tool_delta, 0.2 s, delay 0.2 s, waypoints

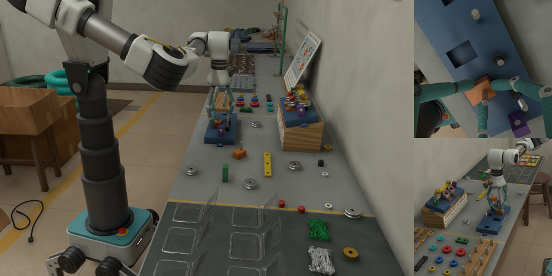R 39 491 1203, -2 100 0, 41 1 -91, 27, tips 0 -20 198, 16 10 198, -18 10 199. Base. Camera 544, 0 42 91, 100 0 0

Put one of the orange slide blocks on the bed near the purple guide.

R500500514500500500486t499513496i487491495m519488493
